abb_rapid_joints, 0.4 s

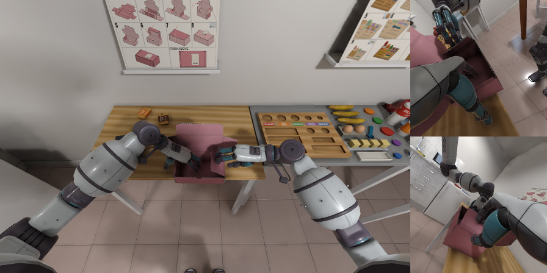R joints 11 35 -15 113 100 -61 -75, 476 -84 102, 16 59 -79, 4 79 61, 44, tips 21 25 153, 30 89 154, 6 91 155. L joints 30 37 -35 111 68 -78 -50, 492 109 26, 0 4 -100, 2 100 4, 119, tips 21 14 152, 30 -129 154, 6 -130 155. Torso joints 547. Base. Head 0 52. Camera 131 0 719, 62 0 -79, 0 -100 0
T_ROB_R: MoveAbsJ [11.1,35.0,-14.9,113.0,100.1,-60.9,-75.2], vmax, fine, tool0;
T_ROB_R: g_MoveTo 44.3;
T_ROB_R: Set_thumb [21.2,24.8,153.5];
T_ROB_R: Set_index [29.6,88.5,154.1];
T_ROB_R: Set_middle [5.7,90.6,154.6];
T_ROB_L: MoveAbsJ [29.5,37.4,-35.2,111.0,67.6,-78.2,-50.0], vmax, fine, tool0;
T_ROB_L: g_MoveTo 119.0;
T_ROB_L: Set_thumb [21.4,13.9,151.8];
T_ROB_L: Set_index [29.8,-128.8,153.8];
T_ROB_L: Set_middle [6.0,-130.1,154.8];
Set_torso [546.6];
Set_base [0.0,0.0,0.0];
Set_head [0.0,52.0];

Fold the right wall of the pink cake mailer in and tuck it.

T_ROB_R: MoveAbsJ [14.5,37.3,-20.1,116.5,87.5,-59.6,-63.8], vmax, fine, tool0;
T_ROB_R: g_MoveTo 46.1;
T_ROB_R: Set_thumb [21.4,25.6,153.5];
T_ROB_R: Set_index [29.7,91.3,155.1];
T_ROB_R: Set_middle [6.2,90.6,154.6];
T_ROB_L: MoveAbsJ [30.4,37.0,-36.6,110.4,65.7,-79.7,-49.0], vmax, fine, tool0;
T_ROB_L: Set_thumb [21.1,13.7,151.4];
T_ROB_L: Set_index [29.7,-129.4,153.6];
T_ROB_L: Set_middle [6.6,-128.4,156.5];
Set_base [-0.1,-0.1,0.0];
Set_head [-0.1,52.0];
